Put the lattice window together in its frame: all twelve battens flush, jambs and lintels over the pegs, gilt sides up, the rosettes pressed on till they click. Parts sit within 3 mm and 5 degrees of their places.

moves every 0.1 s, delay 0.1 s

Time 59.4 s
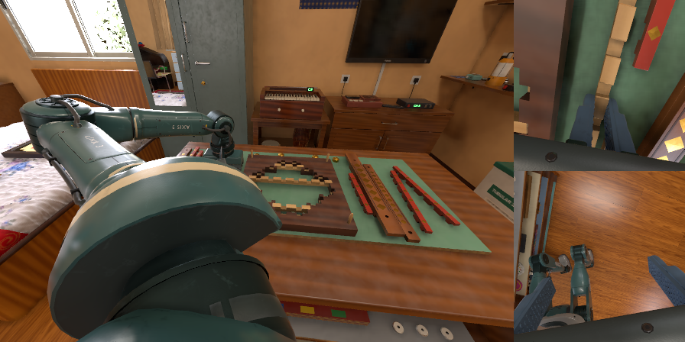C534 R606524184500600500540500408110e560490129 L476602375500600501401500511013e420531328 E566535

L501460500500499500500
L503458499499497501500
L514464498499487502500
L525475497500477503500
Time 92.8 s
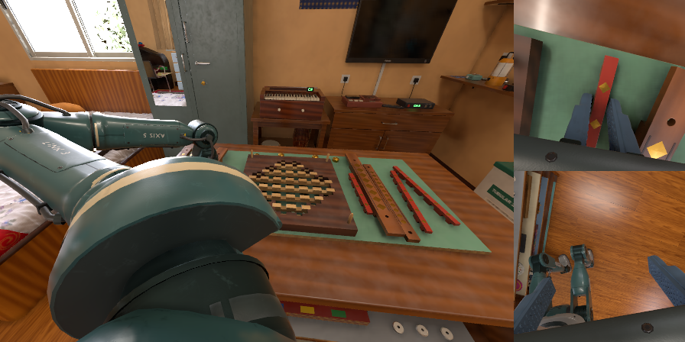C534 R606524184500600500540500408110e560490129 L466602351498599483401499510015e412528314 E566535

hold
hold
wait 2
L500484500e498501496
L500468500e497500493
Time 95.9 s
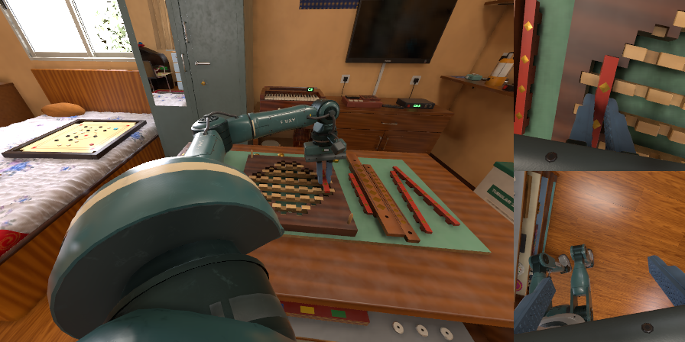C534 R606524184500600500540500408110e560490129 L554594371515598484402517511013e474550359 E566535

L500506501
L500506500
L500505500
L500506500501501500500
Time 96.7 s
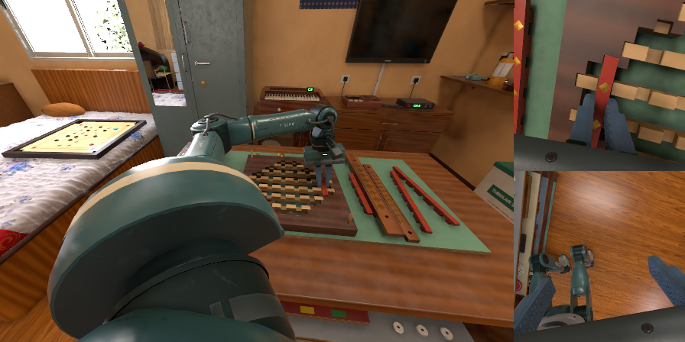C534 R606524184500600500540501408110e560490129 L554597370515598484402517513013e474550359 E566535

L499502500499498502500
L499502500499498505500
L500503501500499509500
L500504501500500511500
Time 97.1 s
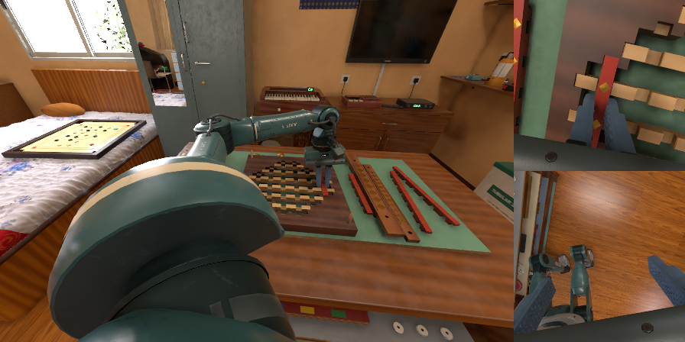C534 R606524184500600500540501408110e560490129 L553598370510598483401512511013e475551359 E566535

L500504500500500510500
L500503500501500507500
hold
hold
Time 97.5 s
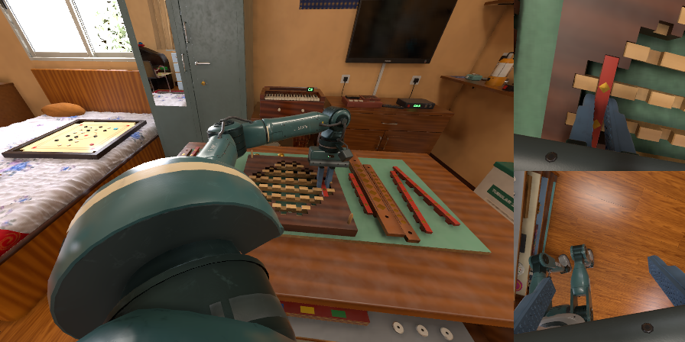C534 R606524184500600500540500408110e560490129 L553599371498599484401499511013e483552359 E566535

hold
L500501500499500500514
L500501500499500500505
hold
hold
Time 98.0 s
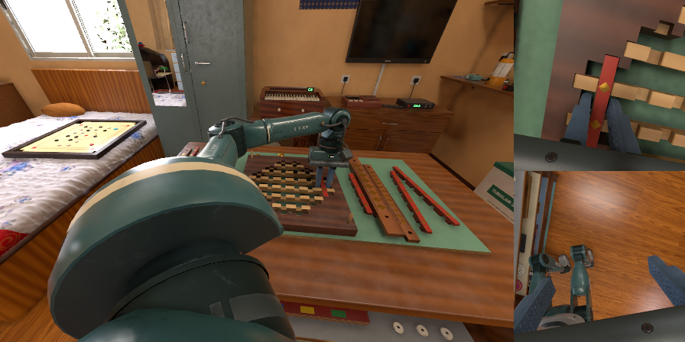C534 R606524184500600500540500408110e560490129 L553600371498598483401499511019e483553359 E566535

L500491500
L500476500
L505463500501500500500
L513457499
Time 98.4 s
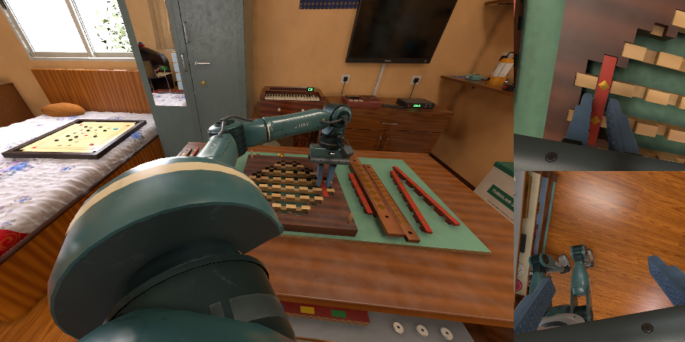C535 R606524184500600500540500408110e560490129 L553595371498598483401500511018e483551359 E566535

L529465498503500500500
L548482497505500499500
L557502495505500499500
L552517495505500500500
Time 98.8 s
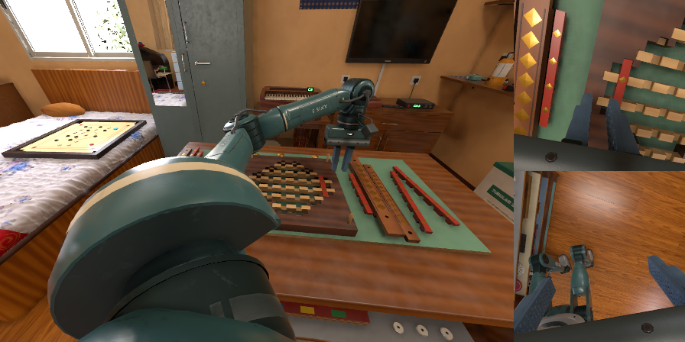C534 R606524184500600500540500408110e560490129 L565581370499599487401500511018e497548358 E566535

L535526496504500500500
L518530496
L505524498
L501512499
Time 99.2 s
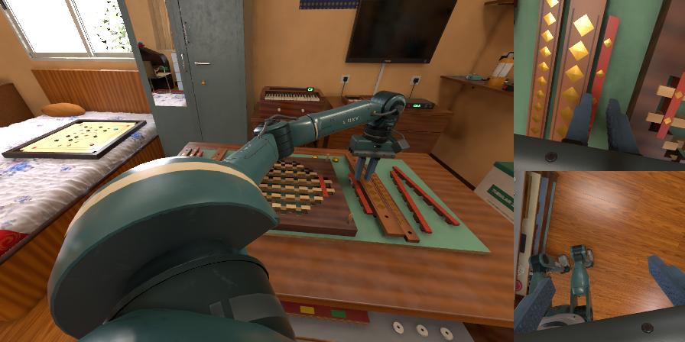C534 R606524184500600500540500408110e560490129 L581590368498600491401499510018e511551354 E566535

hold
hold
hold
L496502501
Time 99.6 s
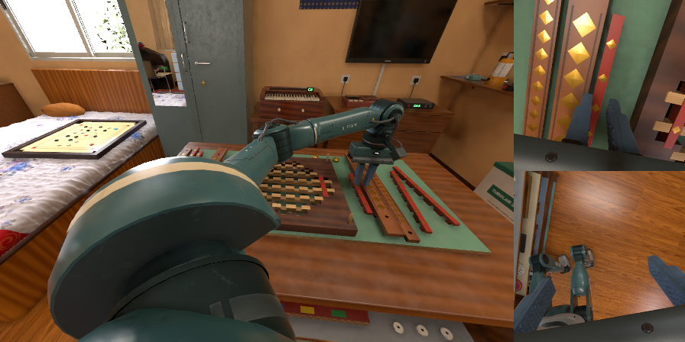C534 R606524184500600500540500408110e560490129 L581593367499600491401500511018e511552354 E566535

L494504501
L495505500
L498506500
L500508499
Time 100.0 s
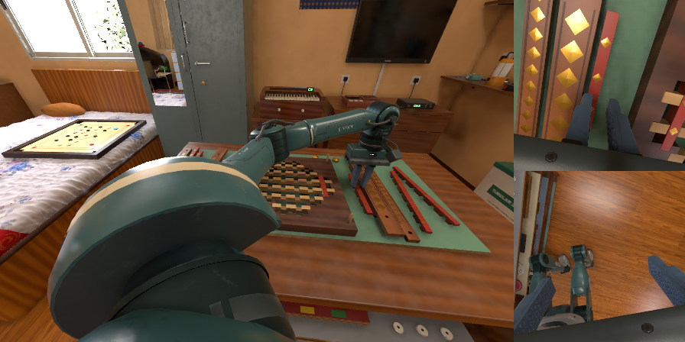C534 R606524184500600500540500408110e560490129 L579595368499600491401500511018e509553354 E566535

L500508499
L500507499
L500505500
hold
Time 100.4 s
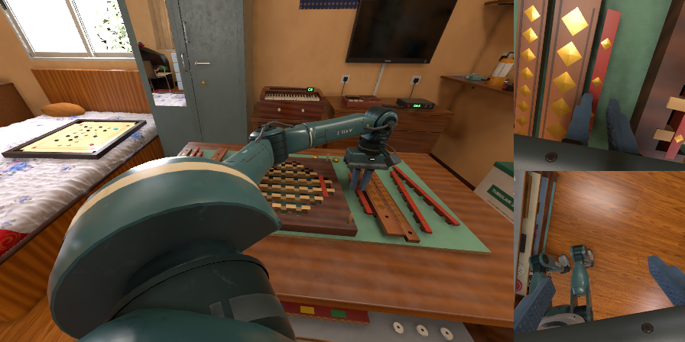C534 R606524184500600500540501408110e560490129 L579598367499600491401500511018e508554354 E566535

hold
L504500500
L507500499
hold
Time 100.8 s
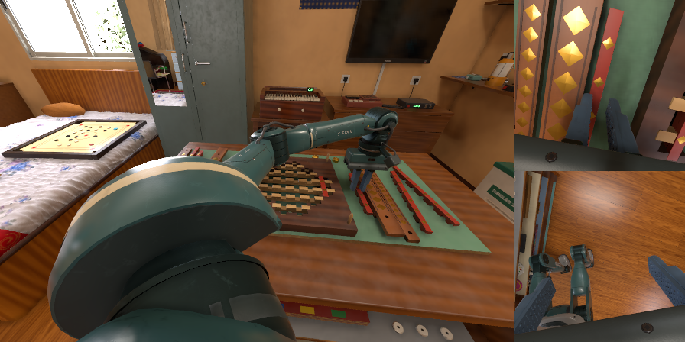C534 R606524184500600500540500408110e560490129 L580599367499600491401500510018e509554354 E566535

L502500500
L500503500
L500506500
L499509499
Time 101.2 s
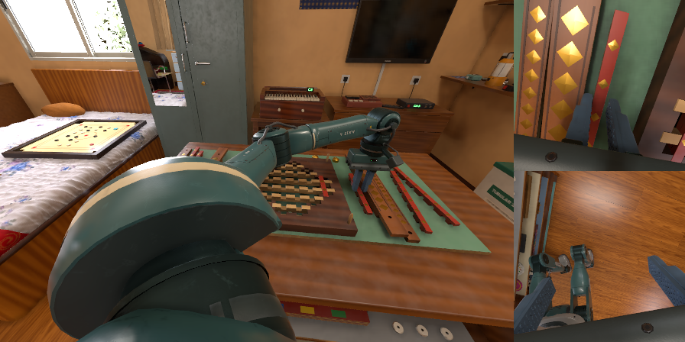C534 R606524184500600500540500408110e560490129 L581599367499600491401500510018e510554354 E566535

L499509499
hold
L500502500
hold
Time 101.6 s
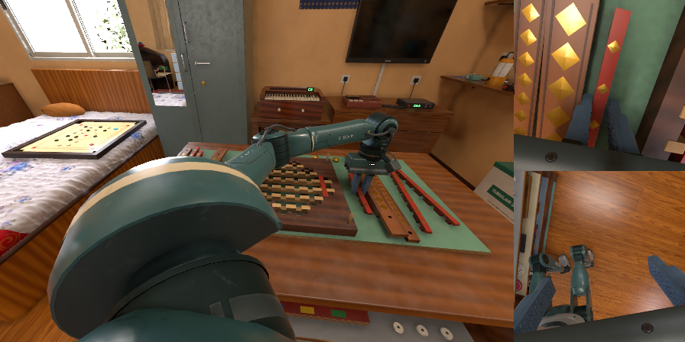C534 R606524184500600500540500408110e560490129 L581602367499600491401500510018e509555354 E566535

L500500500500500500489
hold
hold
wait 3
L500486500
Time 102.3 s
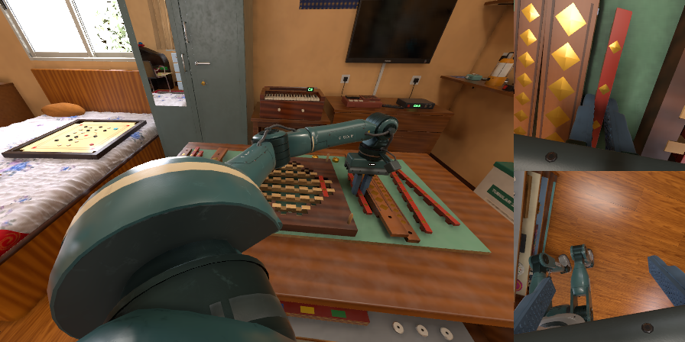C534 R606524184500600500540500408110e560490129 L581602367499600491401500510013e509555354 E566535

L500471500
L500460500
L496458501
L481464502500500498500
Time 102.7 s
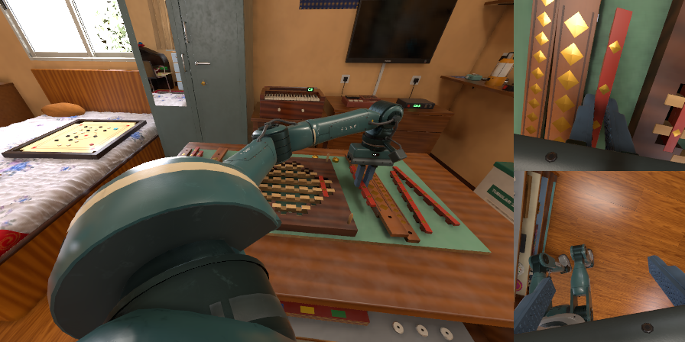C534 R606524184500600500540500408110e560490129 L581592367499600492401500511013e510552354 E566535

L464474504500500495500
L451487507499500493500
L445495507499500493500
L444501507499500493500
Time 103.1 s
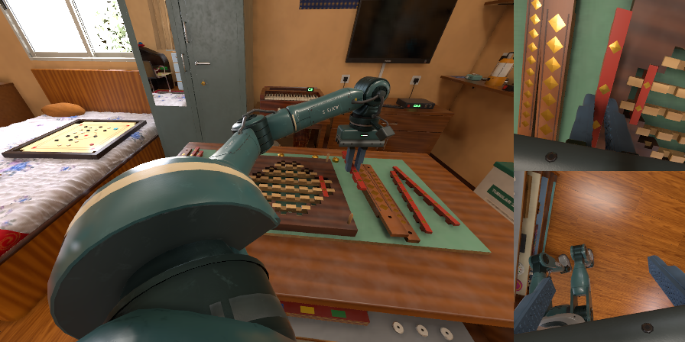C534 R606524184500600500540501408110e560490129 L568580369505600492401506511013e495548359 E566535

L446506506499501494500
L458518505499501495500
L473528503499500497500
L487531501
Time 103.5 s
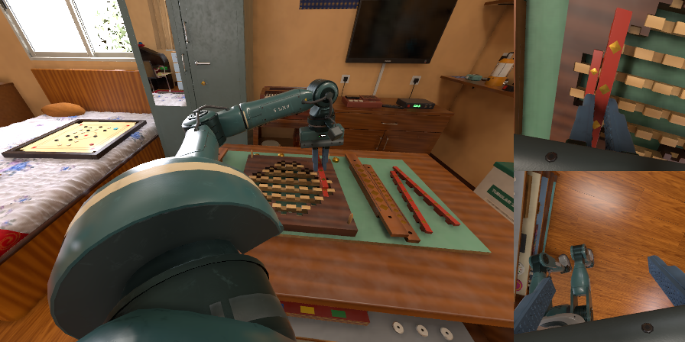C534 R606524184500600501540501408110e560490129 L547583371515599492402516511013e468546359 E566535

L496526500500500499500
L499515500
L500505501
hold
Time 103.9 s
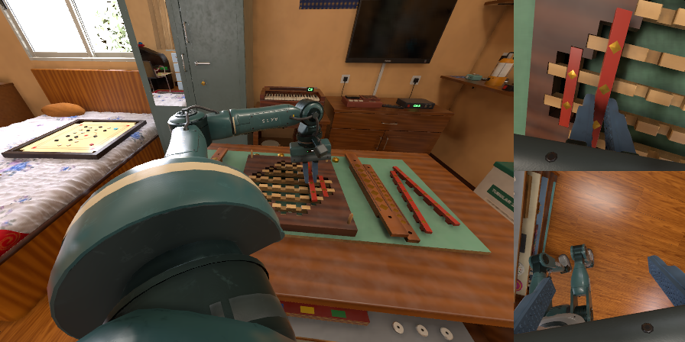C535 R606524184500600500540501408110e560490129 L543594372516598491402517511013e462545357 E566535

hold
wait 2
L500501500
L500503499
L500505500
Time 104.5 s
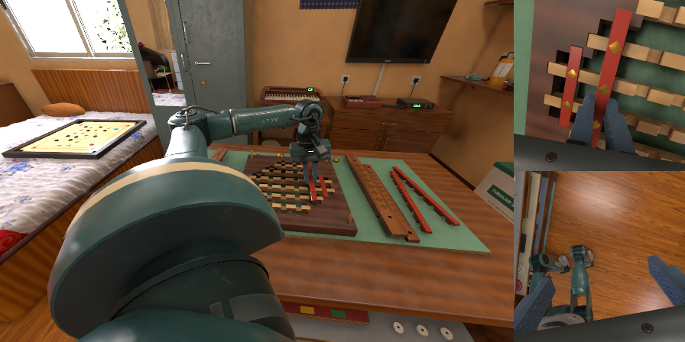C534 R606524184500600500540500408110e560490129 L543594372516598491402517511013e462545358 E566535

L500505500
L500505500
L500505500
L499504500
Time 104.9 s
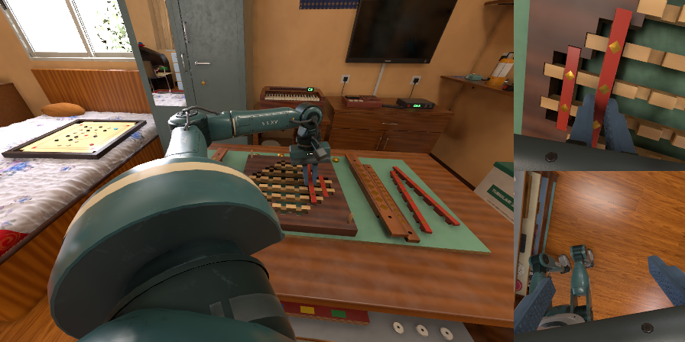C534 R606524184500600500540500408110e560490129 L543596372516598491402517511013e462546358 E566535

L499503499500501500500
L499502499
L500502499
L500502500500500501500
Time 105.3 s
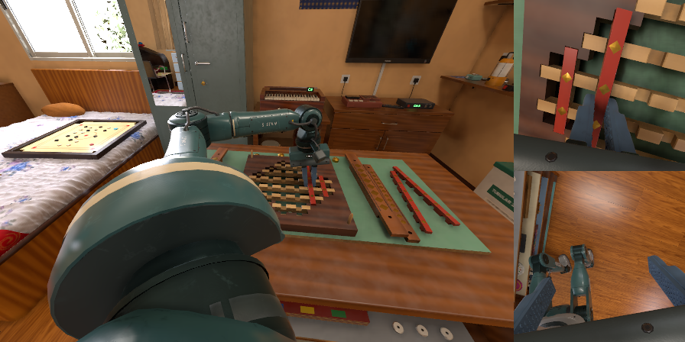C534 R606524184500600500540500408110e560490129 L543597372516598491402517512013e462546357 E566535

L499501500500500502500
L499501500500499505500
L499502500500499509500
L500504501500500511500
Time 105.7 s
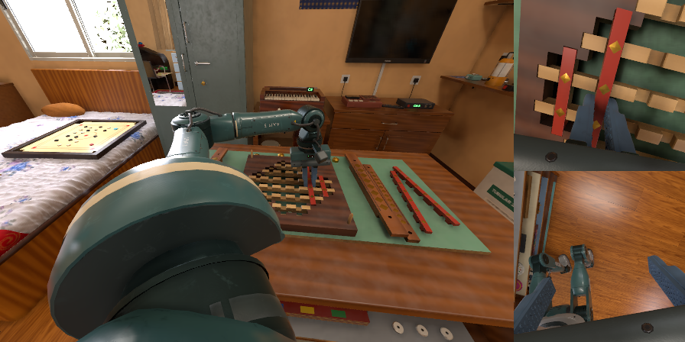C534 R606524184500600500540500408110e560490129 L543598372511599491401512511013e463547358 E566535

L500505501501500510500
L500504500501500507500
hold
hold
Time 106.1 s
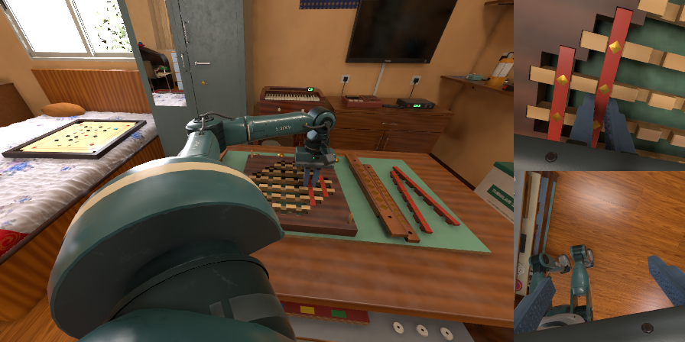C534 R606524184500600500540500408110e560490129 L543599372499600492401499511013e471550359 E566535

hold
L500501500500500500514
L500501500500500500505
hold
hold
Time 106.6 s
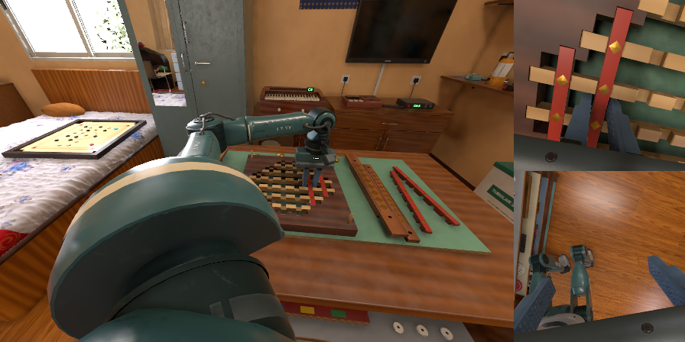C534 R606524184500600500540500408110e560490129 L543600372499600492401499511018e471550359 E566535

L500491500
L500477500
L497464501500498500507
L493458502500494500500
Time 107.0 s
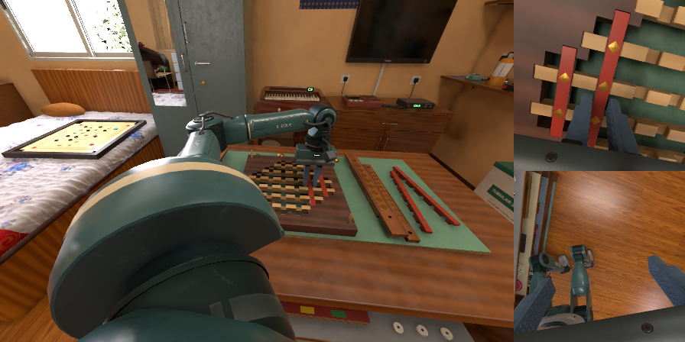C535 R606524184500600500540500408110e560490129 L543595372499600492401500511018e471549359 E566535

L483464506500485500500
L470480511500474500500
L461493514501467500500
L459499515501465500500
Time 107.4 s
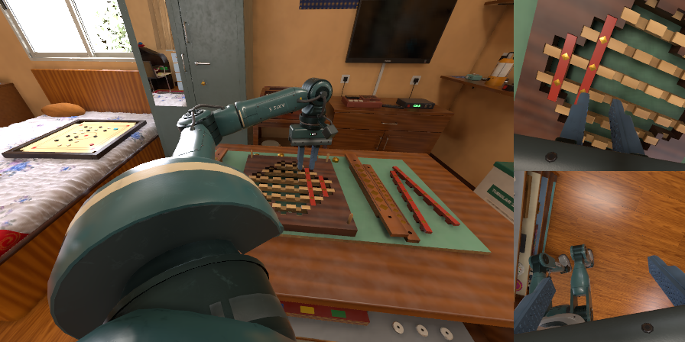C534 R606524184500600500540501408110e560490129 L536582374501600492401500490025e465545358 E566535

L460500515501465501500
L459500515500465501500
L459500514500465501500e468488485
L459500514501465501500e470490483
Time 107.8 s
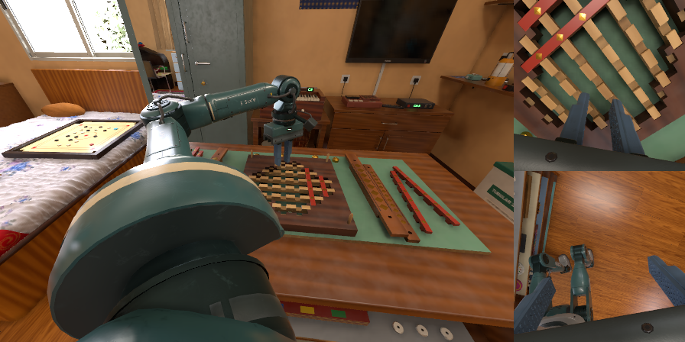C534 R606524184500600500540501408110e560490129 L518581381503600495419500442025e449538353 E566535

L460500515501465500500e473490483
L459500515501465501500e476489483
L459499515501465501500e478490483
L459500514500465501500
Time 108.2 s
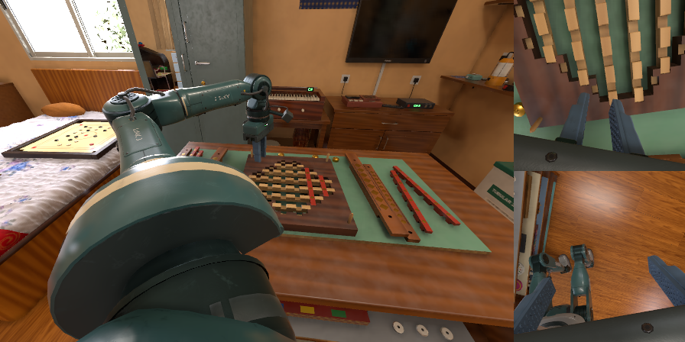C534 R606523184500600501540501408110e560490129 L501581387505600498458500409025e438533346 E566535

L459500514500465501500
L459500514500465501500
L459500515500465501500
L459500514499465501500e490497490
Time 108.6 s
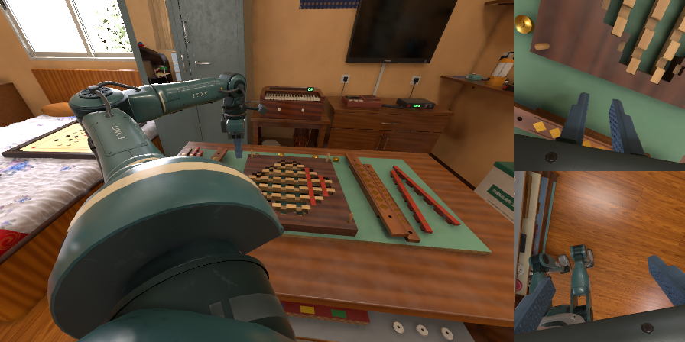C534 R606523184500600500540501408110e560490129 L484581393504600500509500400025e430529339 E566535

L459500514500465501500
L459500514500465501500
L459500514499465501500
L459500514499465501500
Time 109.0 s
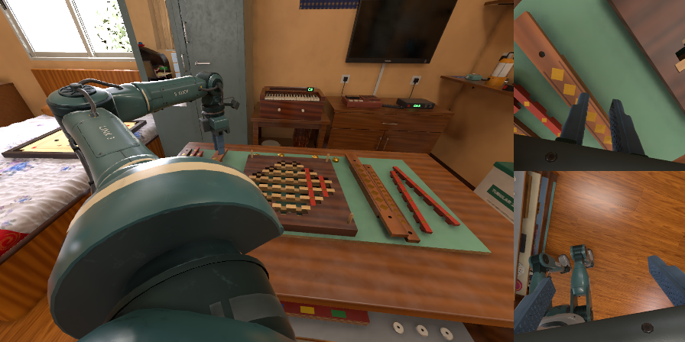C534 R606524184500600500540500408110e560490129 L467581399502600501558499418025e426528335 E566535

L459500514499466501500
L459501514499466501500e500502500
L462507513499467501500
L468518512500472501500
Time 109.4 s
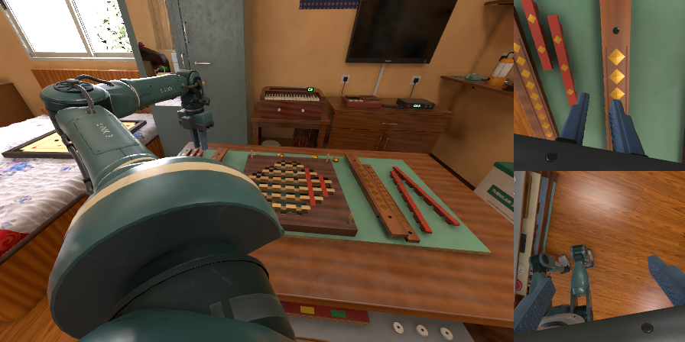C534 R606524184500600501540501408110e560490129 L449581405502600499590498457025e426527334 E566535

L478526508500480501500
L489527504500490500500
L496521502
L499510500
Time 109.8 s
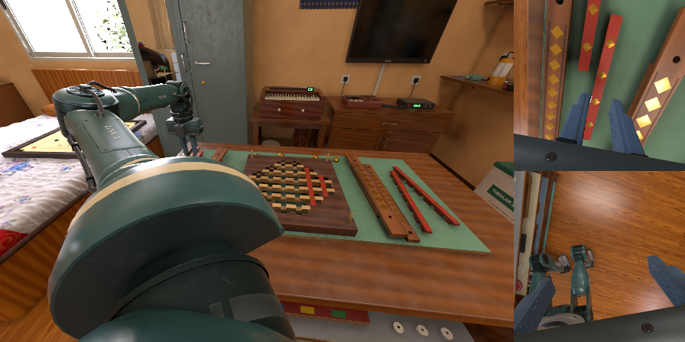C535 R606524184500600501540501408110e560490129 L440590409501600499599498487025e427529336 E566535

hold
hold
hold
L500508500
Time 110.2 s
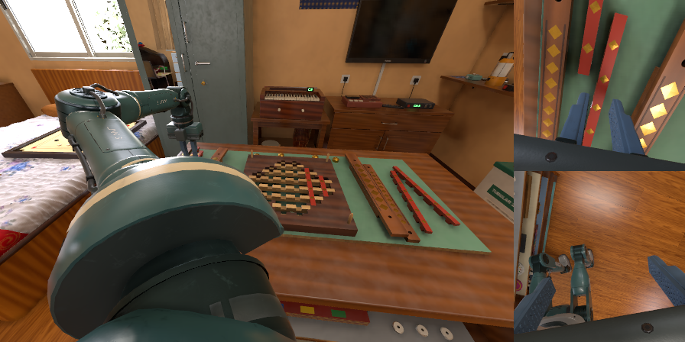C534 R606524184500600501540501408110e560490129 L440593409501600499599498487025e427529336 E566535

L500515500
L501518500
L501516500
L500512500
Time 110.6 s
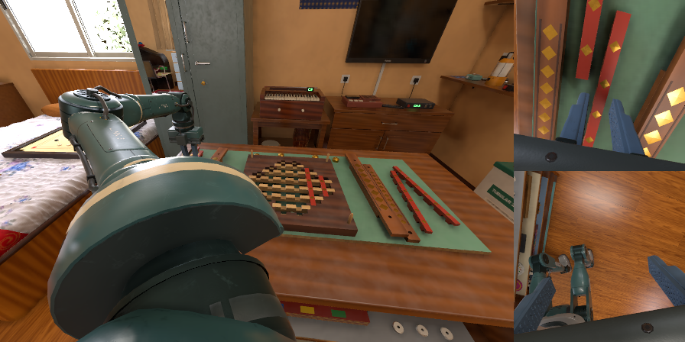C535 R606524184500600500540500408110e560490129 L440598409501600499599498487025e427530337 E566535

L500508500
L500504500
hold
hold
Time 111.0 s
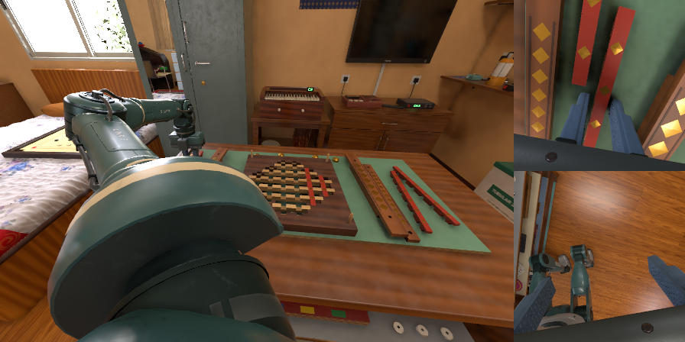C534 R606524184500600500540500408110e560490129 L440602409501600499599498487025e427531337 E566535

L500500500500500500482
hold
hold
hold
hold
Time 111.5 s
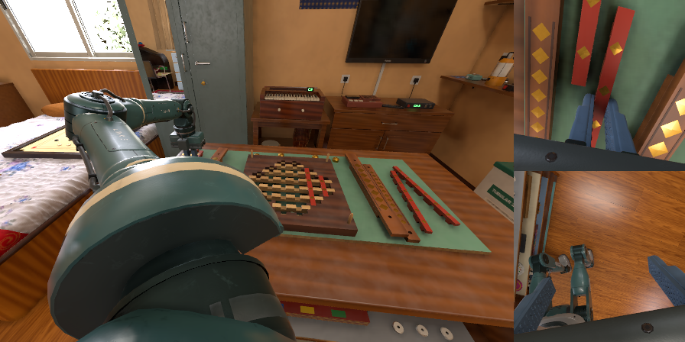C534 R606524184500600500540500408110e560490129 L440602409502600499599498487014e428531337 E566535

hold
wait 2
L499486500
L500470500e497495496
L500459499e497493495
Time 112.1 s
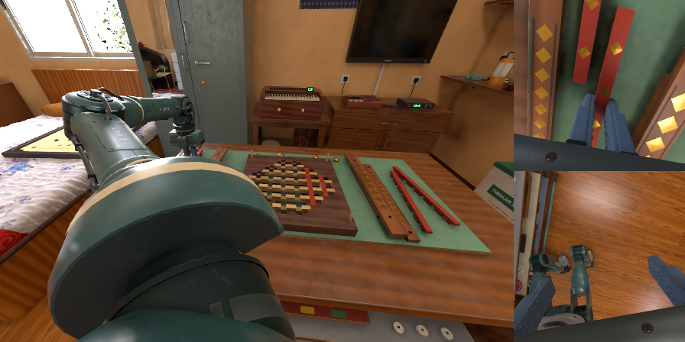C535 R606524184500600500540500408110e560490129 L440598409501600499599498487013e427531337 E566535

L505457498
L520464491500500502500
L537476483500500503500
L548489477500500503500
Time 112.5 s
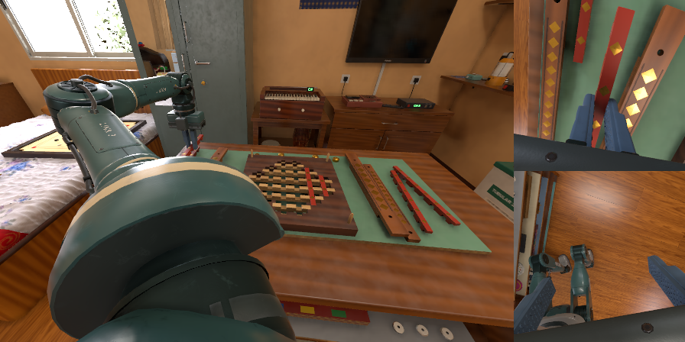C535 R606523184500600500540500408110e560490129 L445582406499600500599501487013e426526335 E566535

L552496475499499503500e502496501
L555500474499499503500e505500506
L557501474499499504500
L556500474500500504500
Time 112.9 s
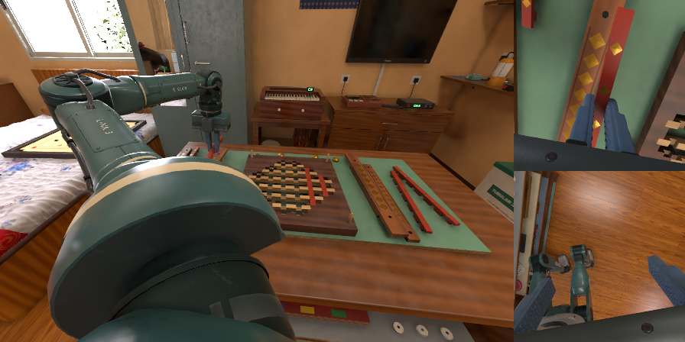C535 R606524184500600500540500408110e560490129 L467580395494600500599506488013e427524334 E566535

L555500474500500503500
L555500474500499503500
L555500475499499503500
L554501475499500503500
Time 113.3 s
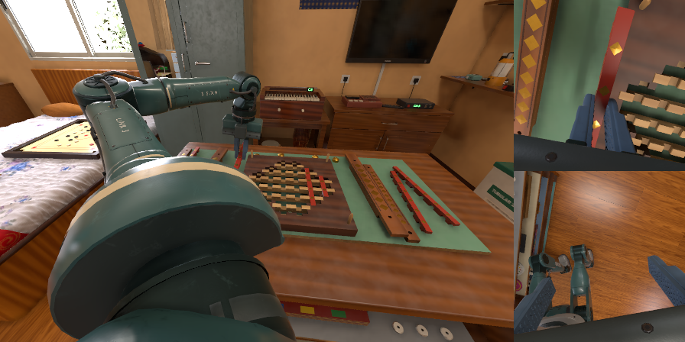C534 R606524184500600500540500408110e560490129 L490580384488599500599512488013e434525341 E566535

L551505476500500503500
L540517481500499503500
L527529487
L513531494500500501500
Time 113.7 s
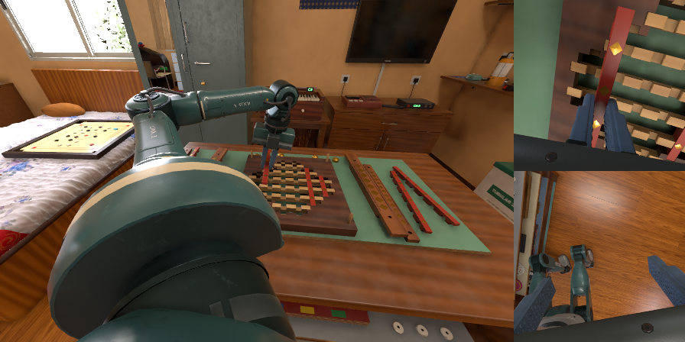C534 R606524184500600500540500408110e560490129 L509585375483599500598517489013e447534351 E566535

L504527498
L501515500
L500505500
hold
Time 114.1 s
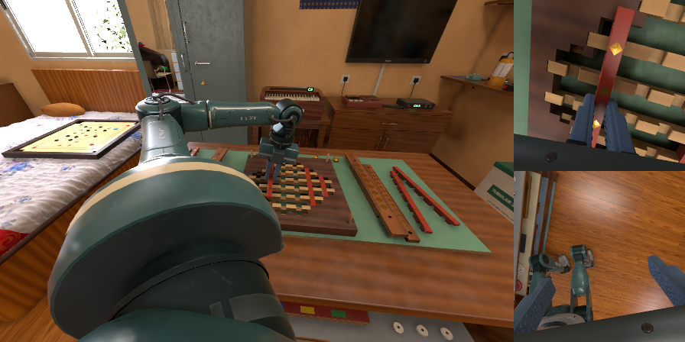C535 R606524184500600500540500408110e560490129 L511594375482598500598518489013e449537353 E566535

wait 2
L500502501
L499504501
L500506500499500500500
L500505500
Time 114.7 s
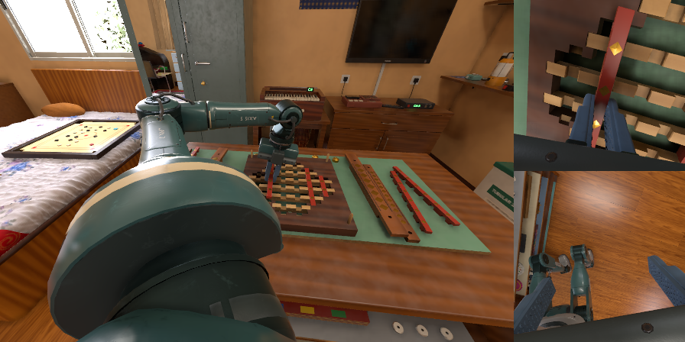C534 R606524184500600500540500408110e560490129 L511594375482598500598518489013e449537353 E566535

L500505500
L500505500
L500503501500501500500
L501502501
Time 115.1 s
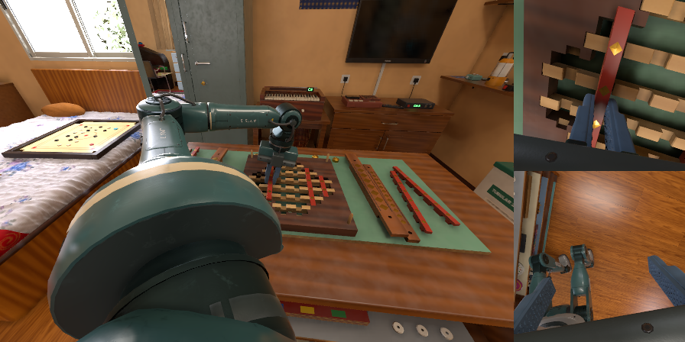C534 R606524184500600500540501408110e560490129 L511597375482598499598518489013e450537353 E566535

L501501501501501500500
L501502501
L501502500501500498500
L501502500500499497500
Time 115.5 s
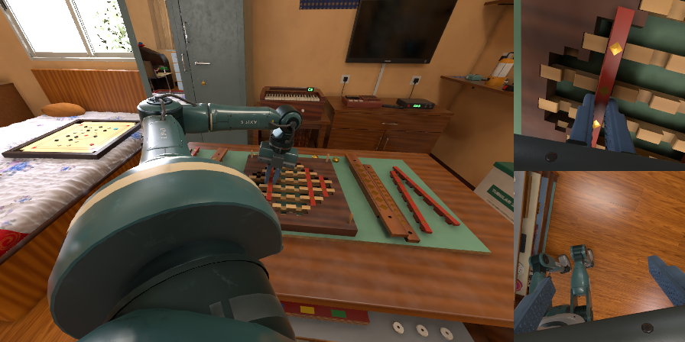C534 R606524184500600501540501408110e560490129 L511597375482598500598518488013e450537353 E566535

L501502500500499493500
L500503500499499490500
L500504500499500489500e485491491
L500504500500500491500e487494492
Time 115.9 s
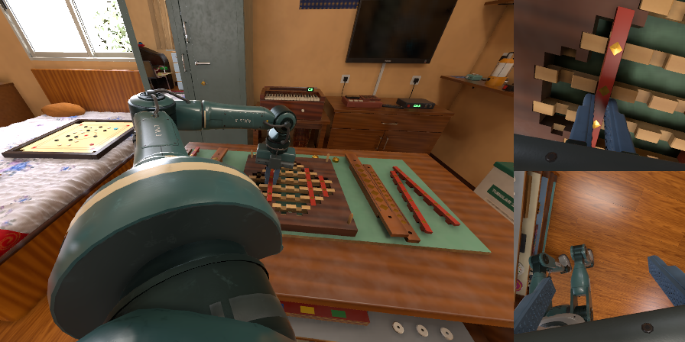C534 R606524184500600500540501408110e560490129 L512599375491600500599508489013e446534351 E566535

L500502500500500495500e495494496
Le499497499
hold
hold
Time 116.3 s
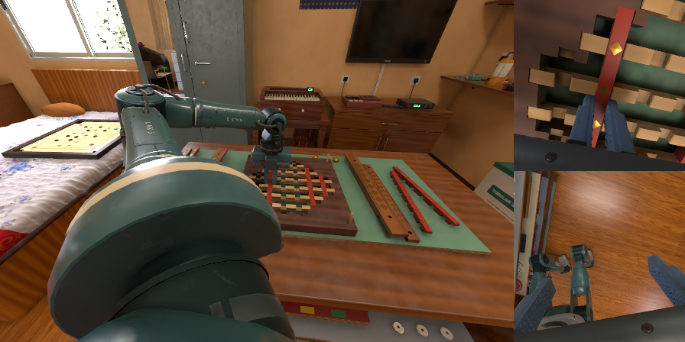C534 R606524184500600500540501408110e560490129 L512599375500600499599500489013e443531349 E566535

L500501500500500500515
L500501500500500500505
hold
hold
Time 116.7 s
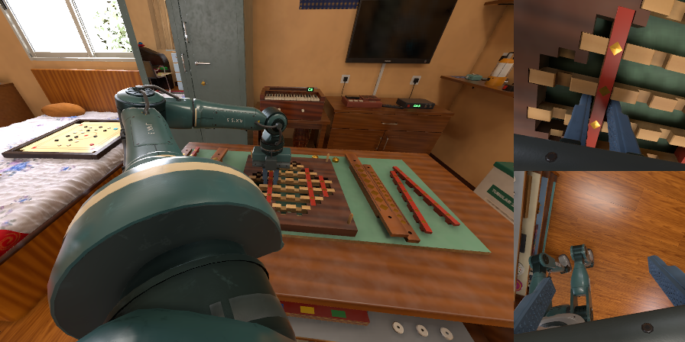C534 R606524184500600500540500408110e560490129 L512600375500600499599500489021e443532349 E566535

L500497500
L500485500
L499470501500500500505
L495459503
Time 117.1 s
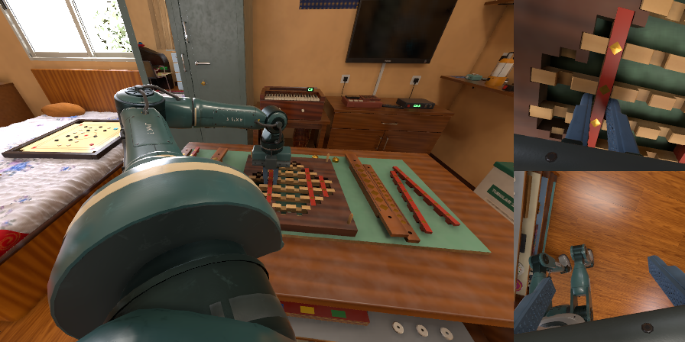C535 R606524184500600500540500408110e560490129 L512597375500600499599500489018e443531349 E566535

L487458508501500500500
L471472518502500500500
L456488528504500500500
L448498533505500499500e476486477
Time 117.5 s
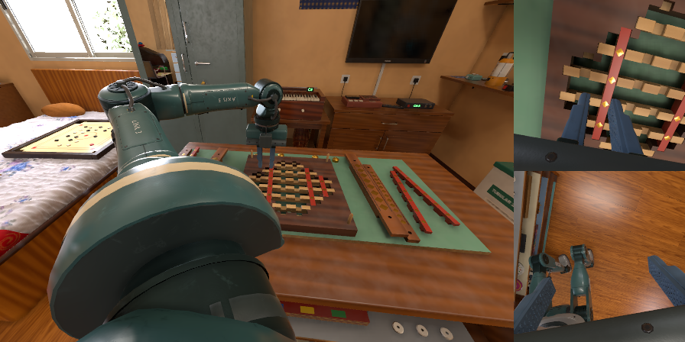C534 R606524184500600500540501408110e560490129 L505582379500600501599500489023e438528345 E566535

L446500533505500499500e479491479
L446500533505500500500e483493482
L446500534505500500500e487494485
L446500534505500500500e489499488
